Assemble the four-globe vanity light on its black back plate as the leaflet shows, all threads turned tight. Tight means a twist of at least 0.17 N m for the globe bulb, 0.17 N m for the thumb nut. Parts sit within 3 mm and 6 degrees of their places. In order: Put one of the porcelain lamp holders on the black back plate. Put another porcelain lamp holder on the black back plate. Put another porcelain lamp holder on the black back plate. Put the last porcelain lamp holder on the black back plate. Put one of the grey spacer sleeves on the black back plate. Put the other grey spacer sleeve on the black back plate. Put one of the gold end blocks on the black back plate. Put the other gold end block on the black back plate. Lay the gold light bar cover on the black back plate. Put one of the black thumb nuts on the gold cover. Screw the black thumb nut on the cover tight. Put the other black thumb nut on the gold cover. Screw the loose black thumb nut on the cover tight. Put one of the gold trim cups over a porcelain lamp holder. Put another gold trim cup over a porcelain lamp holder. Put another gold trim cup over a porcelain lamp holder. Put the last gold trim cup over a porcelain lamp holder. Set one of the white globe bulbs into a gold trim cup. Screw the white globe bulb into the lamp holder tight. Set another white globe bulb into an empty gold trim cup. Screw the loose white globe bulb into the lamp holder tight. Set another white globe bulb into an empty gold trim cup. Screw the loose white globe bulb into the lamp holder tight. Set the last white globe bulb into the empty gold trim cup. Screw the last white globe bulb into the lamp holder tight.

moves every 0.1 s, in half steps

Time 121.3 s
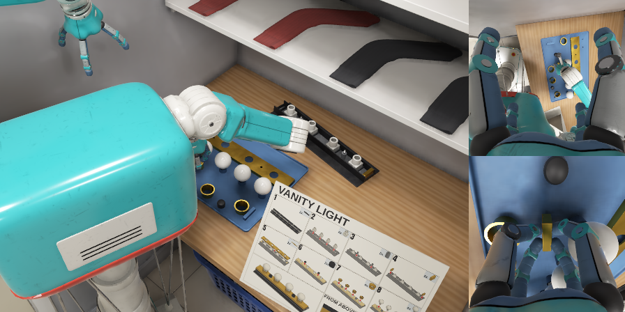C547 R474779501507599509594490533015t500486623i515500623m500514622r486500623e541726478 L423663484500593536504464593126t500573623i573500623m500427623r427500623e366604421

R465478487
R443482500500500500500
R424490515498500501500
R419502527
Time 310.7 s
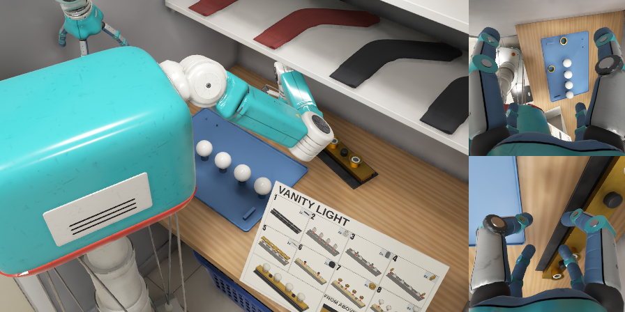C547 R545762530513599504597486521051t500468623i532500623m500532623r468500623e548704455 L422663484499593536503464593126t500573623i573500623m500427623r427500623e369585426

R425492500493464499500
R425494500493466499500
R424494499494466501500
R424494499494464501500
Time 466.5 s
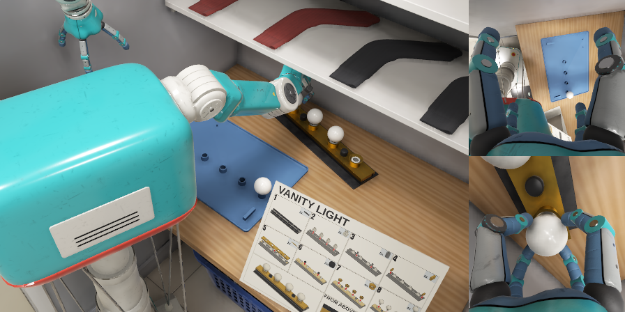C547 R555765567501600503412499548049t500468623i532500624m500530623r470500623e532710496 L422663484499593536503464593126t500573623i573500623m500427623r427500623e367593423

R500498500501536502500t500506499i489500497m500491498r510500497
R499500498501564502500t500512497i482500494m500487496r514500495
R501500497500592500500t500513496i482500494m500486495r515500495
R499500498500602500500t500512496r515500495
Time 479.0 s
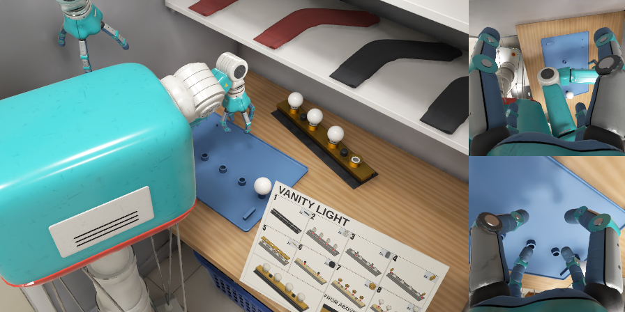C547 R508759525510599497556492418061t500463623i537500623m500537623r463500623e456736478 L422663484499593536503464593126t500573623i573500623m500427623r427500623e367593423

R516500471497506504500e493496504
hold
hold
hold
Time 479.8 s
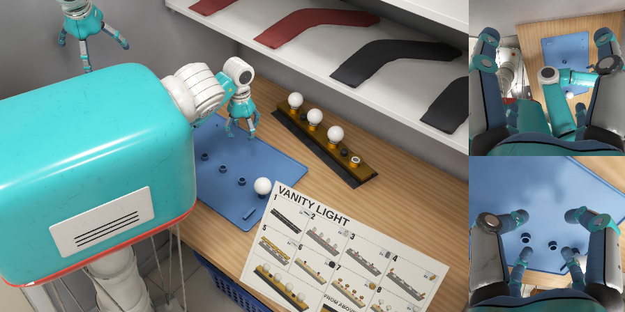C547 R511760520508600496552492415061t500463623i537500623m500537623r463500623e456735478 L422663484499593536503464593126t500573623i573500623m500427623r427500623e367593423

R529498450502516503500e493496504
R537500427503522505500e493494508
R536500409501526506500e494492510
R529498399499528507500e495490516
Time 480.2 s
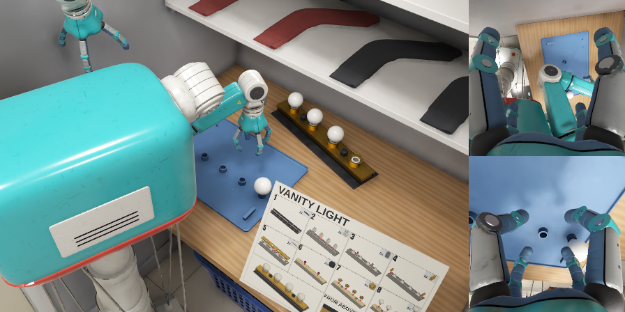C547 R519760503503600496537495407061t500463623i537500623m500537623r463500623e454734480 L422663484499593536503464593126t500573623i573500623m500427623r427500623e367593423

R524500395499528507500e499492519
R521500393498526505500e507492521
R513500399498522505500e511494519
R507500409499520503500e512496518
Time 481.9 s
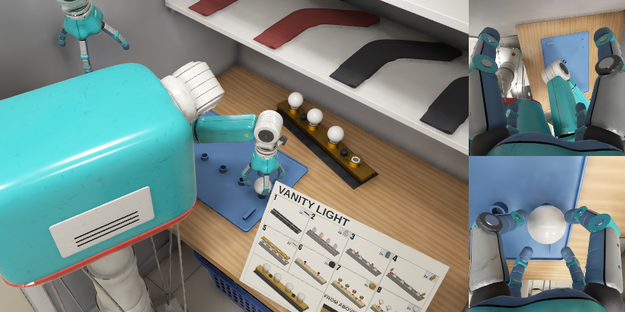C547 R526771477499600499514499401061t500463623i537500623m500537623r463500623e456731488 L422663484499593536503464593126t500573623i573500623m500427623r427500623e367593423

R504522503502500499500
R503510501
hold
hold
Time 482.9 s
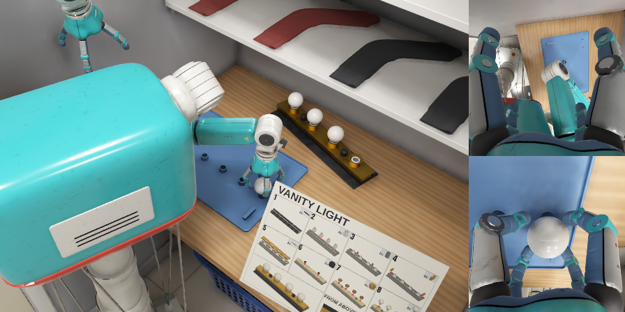C547 R526774478499600500514500401055t500466623i533500623m500534623r466500623e456731488 L422663484499593536503464593126t500573623i573500623m500427623r427500623e367593423

R500498500t500509498i487500497m500487497r513500497
Rt500502500i497500500m500496500r504500500
Rt500498501i504500501m500503501r497500501
Rt500500501i496500500m500497500r503500500
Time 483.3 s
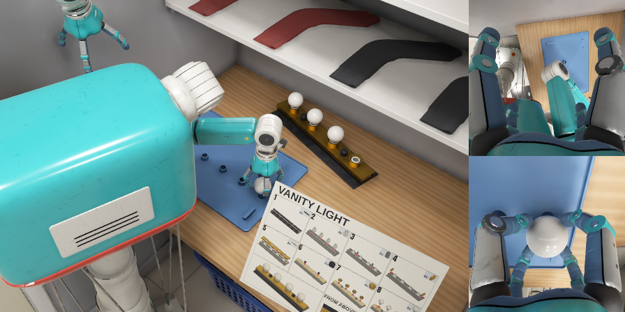C547 R526774478499600500514500401051t500468623i532500623m500532623r468500623e456731488 L422663484499593536503464593126t500573623i573500623m500427623r427500623e367593423

Rt500506498i489500497m500490497r511500497
Rt500512496i482500494m500483494r517500494
Rt500510497m500484495
R500492500
R501480502
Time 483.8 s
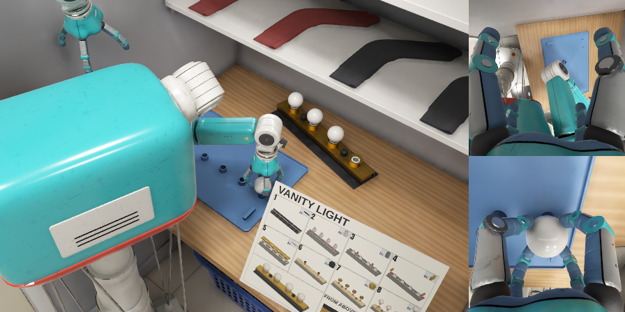C547 R526774478499600500514500401045t500471622i529500622m500530622r471500622e456731488 L422663484499593536503464593126t500573623i573500623m500427623r427500623e367593423

R507464508501498497500
R518452520499496494500
R535450533498492488500
R554462548498488485500
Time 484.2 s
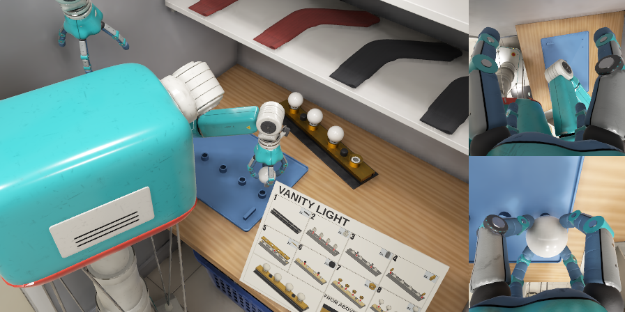C547 R530765482505600499517499401045t500471622i529500622m500530622r471500622e459730491 L422663484499593536503464593126t500573623i573500623m500427623r427500623e367593423

R571476554498486485500
R584488552500484488500
R593494544503482496500
R597494535504480503500
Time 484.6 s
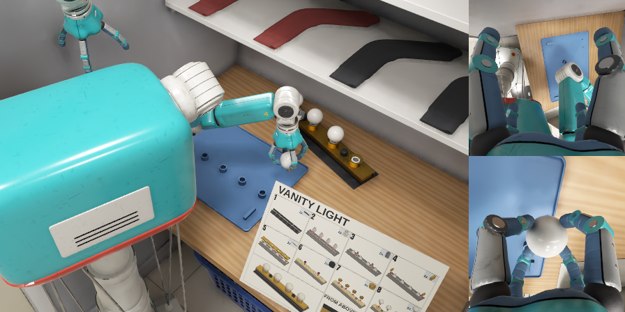C547 R548762494513599500528497404045t500471622i529500622m500530622r471500622e472730497 L422663484500593536503464593126t500573623i573500623m500427623r427500623e367593423

R599494530503478505500
R600494527503478505500
R599494525502476503500e603494491
R598494524500474500500
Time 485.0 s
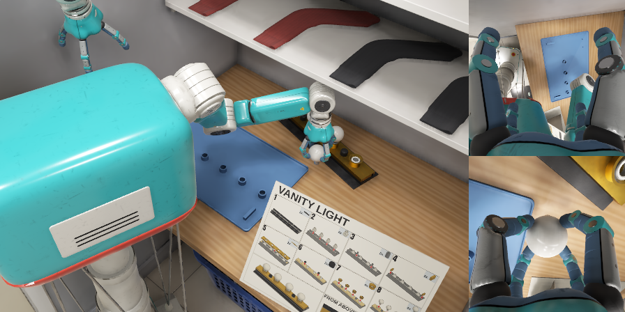C547 R569761500509600503544499410045t500471622i529500622m500530622r471500622e496729497 L422663484500593536503464593126t500573623i573500623m500427623r427500623e367593423

R599494523498472501500
R598494521498472505500
R590494514499474510500
R576494508499478510500
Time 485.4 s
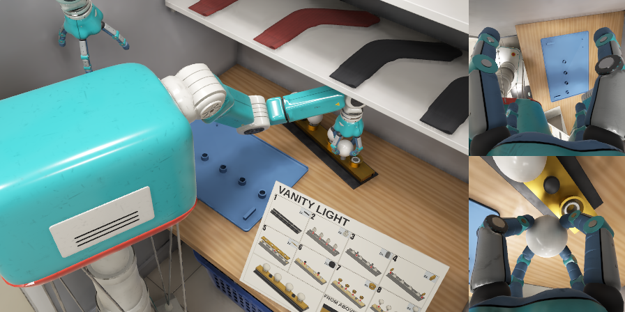C547 R590760505504600503562499421045t500471622i529500622m500530622r471500622e518723494 L422663484500593536503464593126t500573623i573500623m500427623r427500623e367593423

R557496505500484509500
R531502503501490506500
R512504500
R503502501500498500500
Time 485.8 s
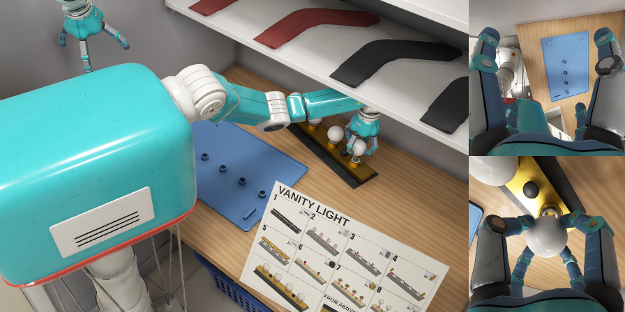C547 R599761505499600502568502427045t500471622i529500622m500530622r471500622e529718491 L423663484499593536503464593126t500573623i573500623m500427623r427500623e367593423

hold
hold
hold
R502500499
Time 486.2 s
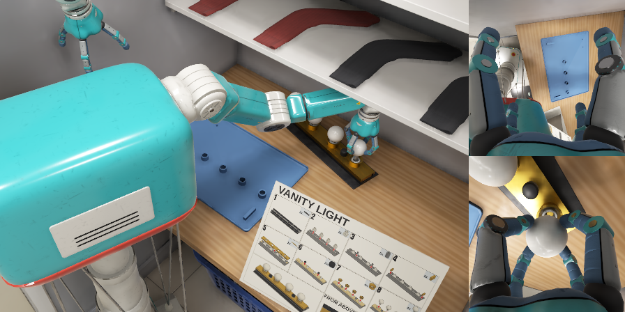C547 R599761506500600502569502427045t500471622i529500622m500530622r471500622e529718491 L422663484499593536503464593126t500573623i573500623m500427623r427500623e367593423

R505502497
R508504498
R506506499
R503506498
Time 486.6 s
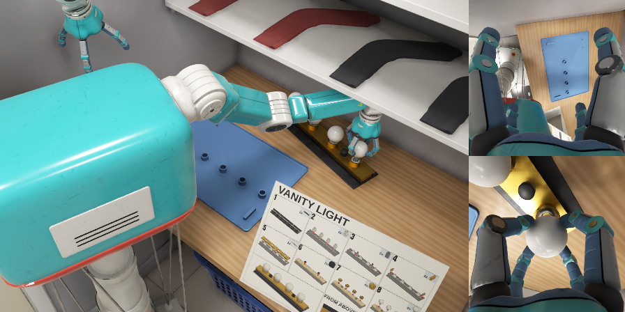C547 R600762505499600502569502427045t500471622i529500622m500530622r471500622e530717490 L423663484499593536503464593126t500573623i573500623m500427623r427500623e367593423

R502506499
R500508500
R499508498
R499510498
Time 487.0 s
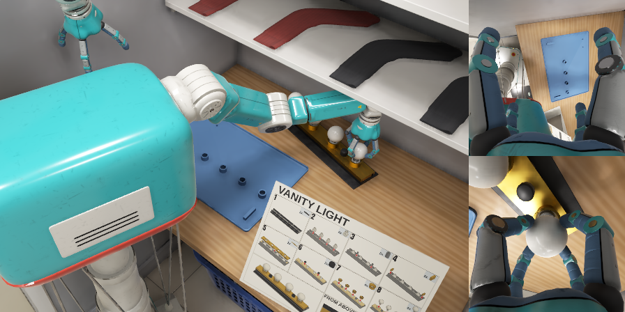C547 R600764505500600502569502427045t500471622i529500622m500529622r471500622e530718490 L422663484499593536503464593126t500573623i573500623m500427623r427500623e367593423

R500508500
R500498500
hold
R502498499
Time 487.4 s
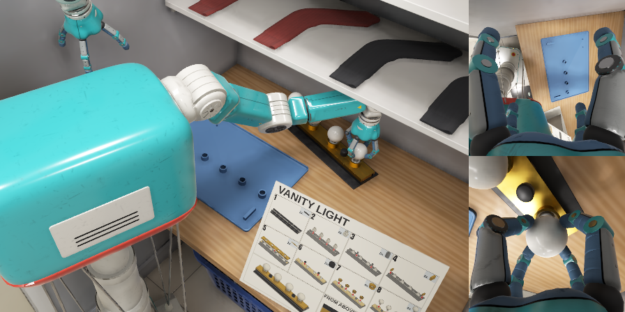C547 R600765505499600502569502427045t500471622i529500622m500529622r471500622e530718490 L423663484499593536503464593126t500573623i573500623m500427623r427500623e367593423

hold
hold
hold
R502498499500504500500
R500498500498526501500
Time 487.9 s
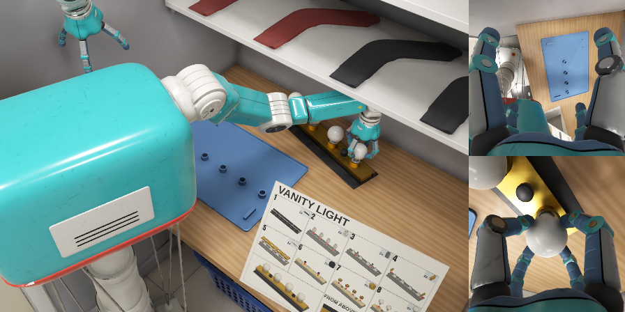C547 R600764505499600502566502425045t500471622i529500622m500529622r471500622e530718490 L422663484499593536503464593126t500573623i573500623m500427623r427500623e367593423

R500498500498550501500
R500498500499578498500
R500498500499598498500i484501494r515501495
R500498500499608498500
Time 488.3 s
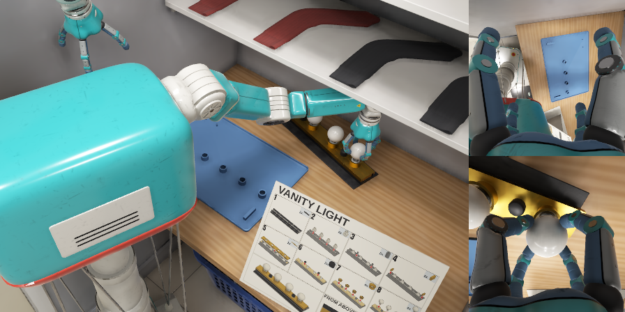C547 R600765505499600502510502400045t500471622i529500622m500529622r471500622e529715494 L422663484499593536503464593126t500573623i573500623m500427623r427500623e367593423

R502498499499610498500i484501494r515501495
R501498502497610499500i484501494r515501495
R501498502497602499500i484501494r515501495
R500498500500564500500i484501494r515501495
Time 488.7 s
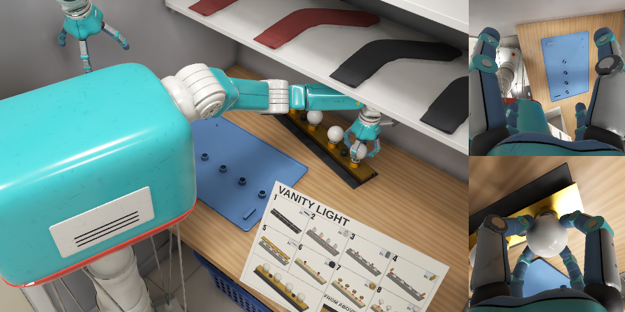C547 R600765505499600502438501422045t500471622i529500622m500530622r471500622e529711498 L422663484499593536503464593126t500573623i573500623m500427623r427500623e367593423

R500496500500522500500i484501495r515501496
Ri484501495r515501496
Ri484501494r515501495
R500498500t500506498i488501496m500489496r511501496
R500498500500498500500t500502499i496500499m500496499r504500499
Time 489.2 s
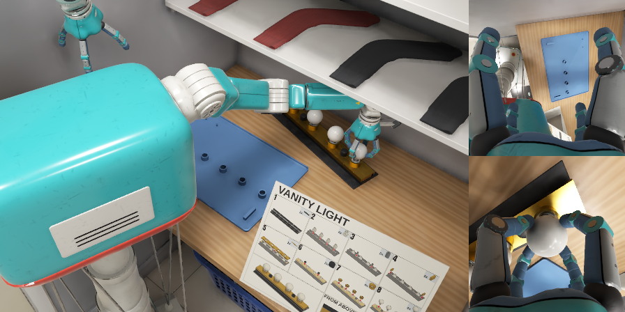C547 R600765505499600502435501424045t500471622i529500623m500530622r471500623e529710499 L422663484499593536503464593126t500573623i573500623m500427623r427500623e367593423

R500498500500492500500t500499500i501500500m500501500r499500500
R500498500500474500500t500498500i502500500m500502500r498500500
R500500500500454500500t500498500i502500500m500502500r498500500
R499500498501428502500t500498500
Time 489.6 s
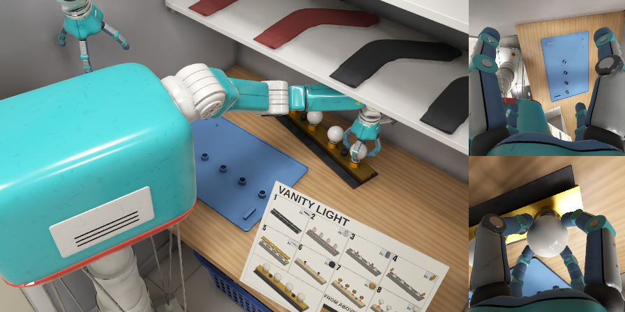C547 R600765505499600501456501410050t500469622i532500623m500532623r468500623e529711498 L422663484499593536503464593126t500573623i573500623m500427623r427500623e367593423

R501500497501404502500r499500500
R501498497503396501500
R499498498503394501500
R499498498502394499500
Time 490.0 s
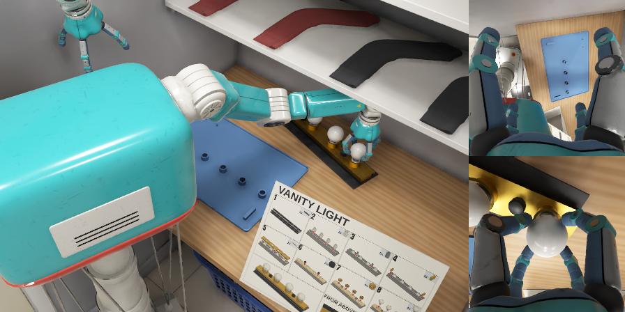C547 R600765505499600502533502406051t500468622i532500623m500533623r468500623e529716493 L422663484499593536503464593126t500573623i573500623m500427623r427500623e367593423

R501500497500394500500i501500500r499500500
R501498497501394502500t500499500m500501500e506512478
R501498497501394502500i501500500
R499498498503394501500
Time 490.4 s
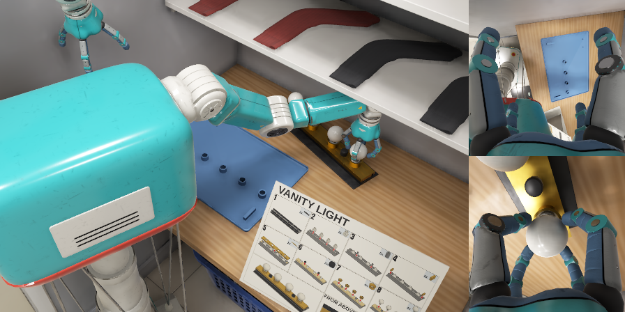C547 R600765505499600502591501459053t500467622i533500623m500533623r467500623e530719488 L422663484499593536503464593126t500573623i573500623m500427623r427500623e367593423

R501498497503394501500i501500500r499500500
R501498497501394502500
R501498497500394500500
R501498497502396499500
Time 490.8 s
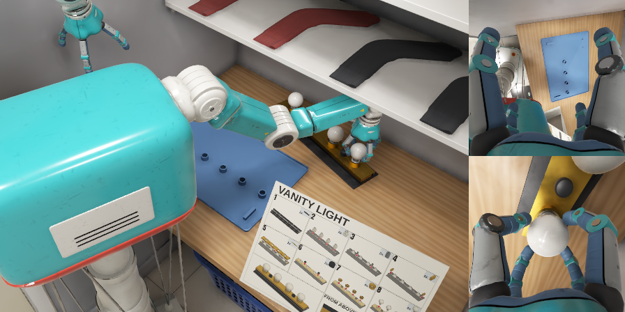C547 R600765505500600502593500537053t500467622i534500623m500533623r466500623e532722480 L423663484499593536503464593126t500573623i573500623m500427623r427500623e367593423

R499498498501394502500
R499498498501396502500t500500501
R502498499501394502500
R502498499502394499500
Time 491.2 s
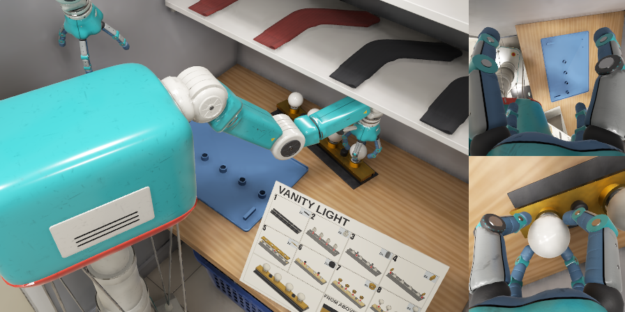C547 R600765505499600501538499592054t500467623i534500623m500534623r466500623e536723473 L423663484499593536503464593126t500573623i573500623m500427623r427500623e367593423

R502498499502394499500e513500470
R499498498501396502500
R499498498501394502500
R501498497500394500500
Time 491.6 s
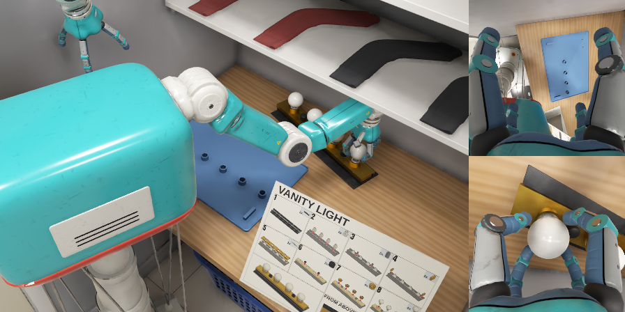C547 R599765505499600502460498592054t500467623i534500623m500534623r466500623e539722465 L422663484499593536503464593126t500573623i573500623m500427623r427500623e367593423

R501498497500392500500
R502496499503394501500e515490473
R502496499503402501500
R500498500500438500500
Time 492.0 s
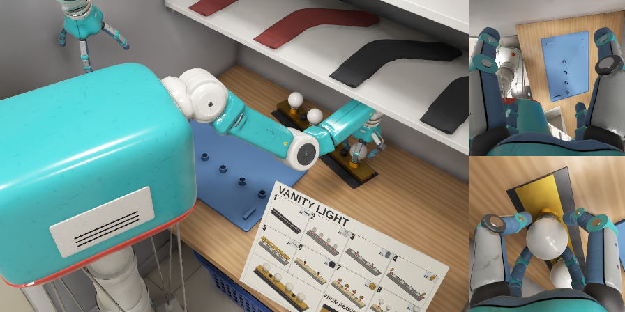C547 R599765505499600502409498541054t500467623i534500623m500534623r466500623e543720459 L422663484499593536503464593126t500573623i573500623m500427623r427500623e367593423

R500498500500478500500
hold
hold
R499496503t500505500i495500500m500496500r505500500
R498496505500502500500
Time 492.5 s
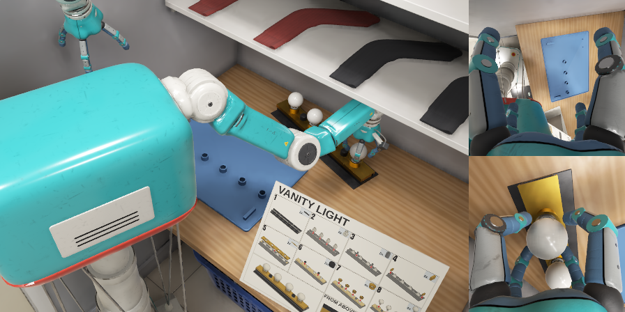C547 R599765505499600502407498537053t500468623i533500623m500534623r466500623e543719459 L422663484499593536503464593126t500573623i573500623m500427623r427500623e367593423

R497496504500504500500t500505500i495500500m500496500
R498498501500510500500t500501500i495500500m500501500r499500500
R500498500500522500500t500503499i498500499m500498499r503500499
R500498500500538500500t500507497i491500497m500491497r510500497
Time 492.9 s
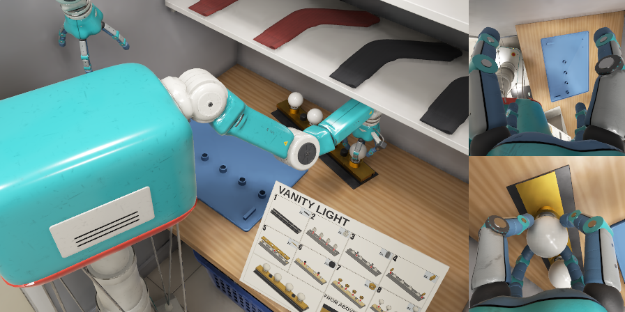C547 R599765506499600502411498546049t500470624i530500623m500533623r468500623e543720460 L422663484499593536503464593126t500573623i573500623m500427623r427500623e367593423

R500498500500566500500t500511496i486500495m500484495r517500495
R500498500500594500500t500512496i483500494m500482495r518500494e482512529
R500498500500606500500
R498500501498608501500m500484495r516500495
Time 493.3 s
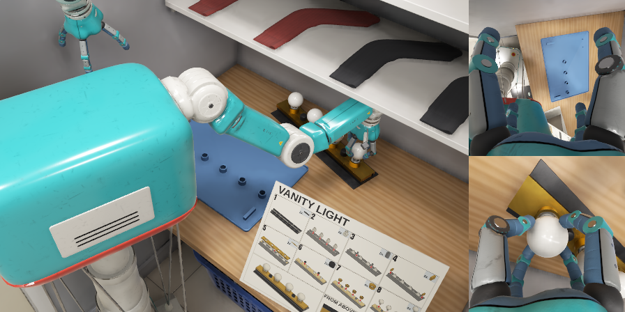C547 R599765506499600502455497589045t500472623i529500623m500530622r470500623e540722465 L422663484499593536503464593126t500573623i573500623m500427623r427500623e367593423

R498500501497608499500
R500500500497610499500
R500500500500610500500e480504538
R500500500500608500500
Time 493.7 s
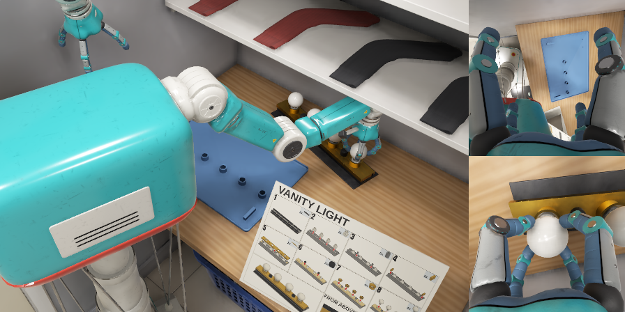C547 R599765506499600502535498594045t500472623i529500623m500530622r470500623e536723472 L422663484499593536503464593126t500573623i573500623m500427623r427500623e367593423

R500500500498608501500
R500500500498610501500
R500500500497610499500
R500500500497608499500
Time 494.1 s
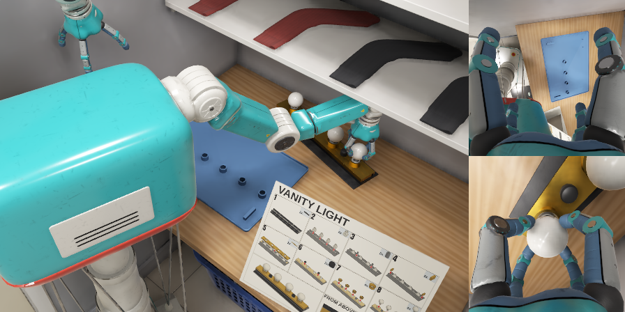C547 R599765506499600502592500538045t500472623i529500623m500531622r470500623e533722479 L422663484499593536503464593126t500573623i573500623m500427623r427500623e367593423

R500500500500608500500e486488537
R500500500500608500500
R500500500497608499500
R500500500497610499500
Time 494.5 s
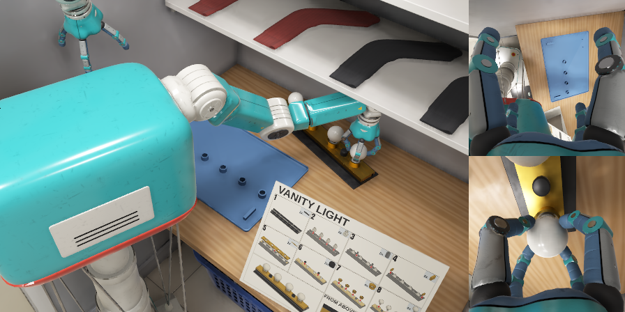C547 R600765506500600502591501458045t500472623i529500623m500531622r470500623e530719487 L422663484499593536503464593126t500573623i573500623m500427623r427500623e367593423

R500498500500608500500
R500498500500608500500
R502498499498608501500
R500498500498608501500
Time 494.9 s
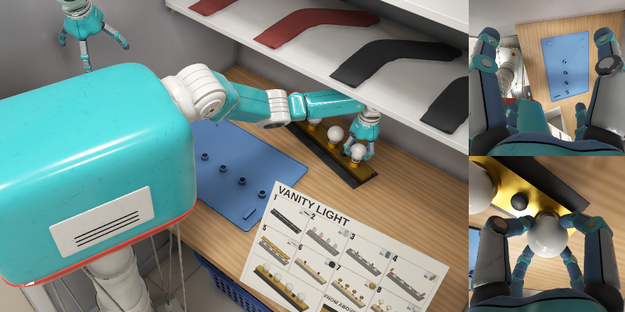C547 R600765506499600502532502405045t500472623i529500623m500531622r470500623e529716493 L422663484499593536503464593126t500573623i573500623m500427623r427500623e367593423

R500498500499610498500
R500498500499608498500
R500498500500610500500
R500498500498600501500
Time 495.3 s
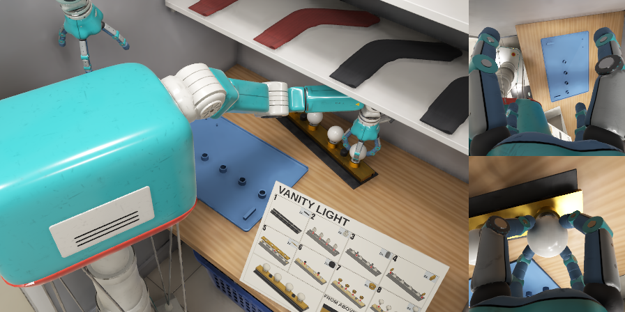C547 R600765505500600502451502413045t500472623i529500623m500530623r470500623e529712497 L423663484499593536503464593126t500573623i573500623m500427623r427500623e367593423

R498498501498562501500
R498498501500522500500
hold
hold
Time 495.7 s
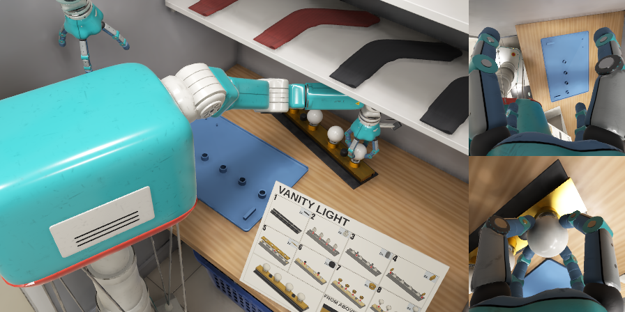C547 R600765505499600502429501430045t500472623i529500623m500530623r470500623e529710499 L423663484499593536503464593126t500573623i573500623m500427623r427500623e367593423

R500498500500496500500t500505499i492500498m500492498r508500498
R500498500500490500500t500499500i499500500m500499500r501500500
R500498500500474500500t500499500i501500500m500501500r499500500
R499500498500452500500t500498500i503500500m500503500r497500500
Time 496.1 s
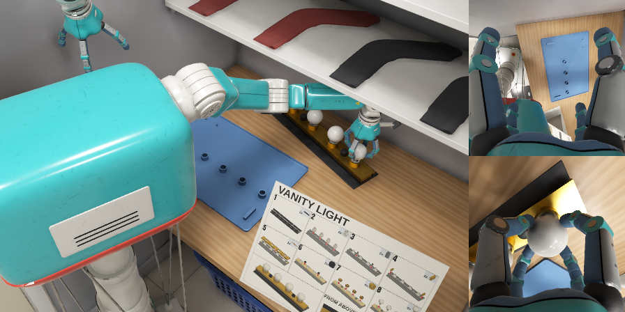C547 R600765505500600502436501424048t500471623i530500623m500532623r469500623e529711498 L422663484499593536503464593126t500573623i573500623m500427623r427500623e367593423

R499500498501426502500t500497500i503500500m500503500r497500500e500510491
R499500498501404502500m500503500
R499498498503396501500m500501500
R499498498503396501500m500499500
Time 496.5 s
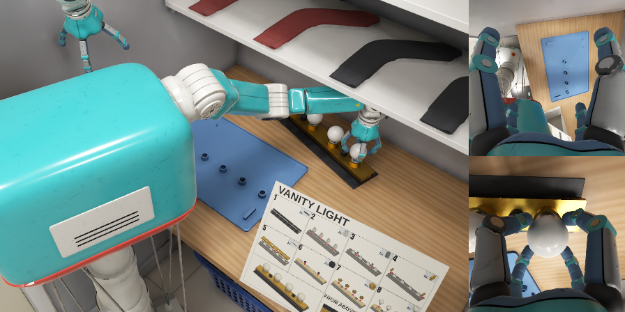C547 R600765505499600502496502400053t500468623i533500623m500534623r467500623e529714495 L422663484499593536503464593126t500573623i573500623m500427623r427500623e367593423

R501498497500394500500
R501498497500394500500
R499498498503392501500t500499500
R499498498503394501500i501500500
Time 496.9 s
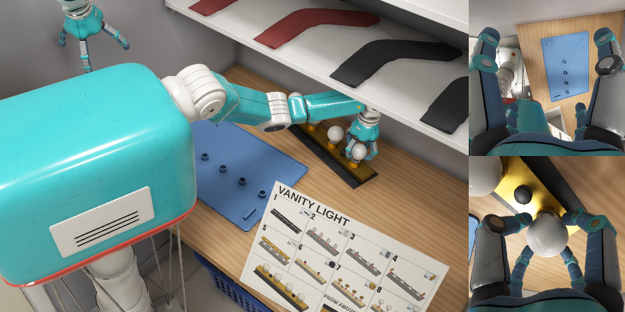C547 R600765505500600502569502428052t500467623i533500623m500533623r466500623e529718490 L422663484499593536503464593126t500573623i573500623m500427623r427500623e367593423

R501498497501394502500t500499500m500501500
R502498499501394502500t500499500
R502500499501394502500
R499498498500394500500
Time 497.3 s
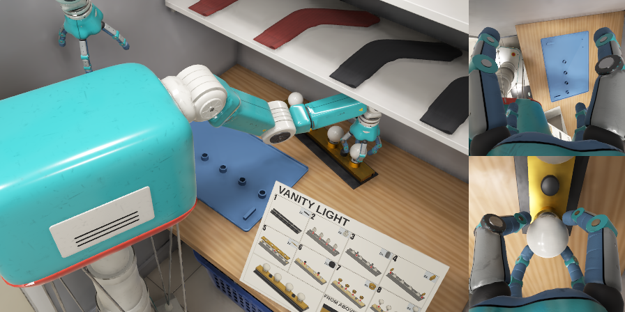C547 R600766505499600502600501500054t500466623i534500623m500534623r466500623e532721483 L422663484499593536503464593126t500573623i573500623m500427623r427500623e367593423

R499498498502394499500
R500498500503394501500
R502498499501394502500e514504472
R502498499501394502500
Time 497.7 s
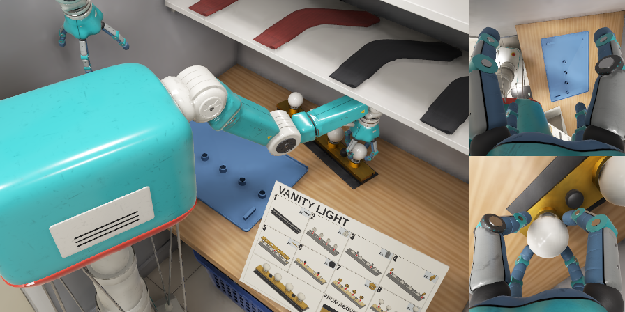C547 R599766506500600502569499572055t500466623i534500623m500534623r466500623e534723476 L422663484499593536503464593126t500573623i573500623m500427623r427500623e367593423

R500498500501394502500
R499498498502394499500
R501498497503394501500
R502498499501394502500
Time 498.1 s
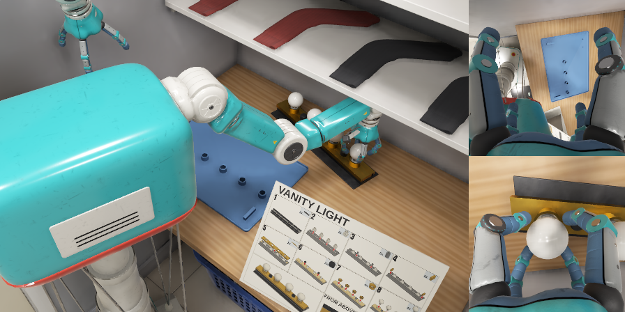C547 R599766506499600502496498600055t500466623i534500623m500534623r466500623e538723468 L422663484499593536503464593126t500573623i573500623m500427623r427500623e367593423

R500496500500394500500e515492473
R500498500500394500500
R500498500502394499500
R502498499503402501500
